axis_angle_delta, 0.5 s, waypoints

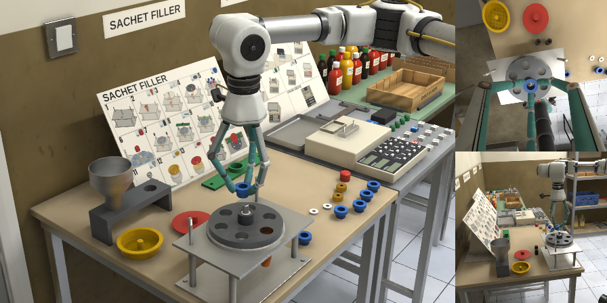R 522 -288 200, -1 0 -100, -94 -35 1, 26, tips 0 -21 199, 17 10 199, -15 9 199. Base. Camera 371 715 776, 16 -88 -44, -98 -18 -1

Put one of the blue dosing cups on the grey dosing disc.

position: 3.7 4.2 -4.1; rotation: 0.07 -0.86 0.51 0.3; gripper: 1.1; thumb: 0.0 1.5 -0.5; index: -1.6 -1.3 -0.7; middle: 1.7 -1.1 -0.7
base: 0.0 0.0 0.0
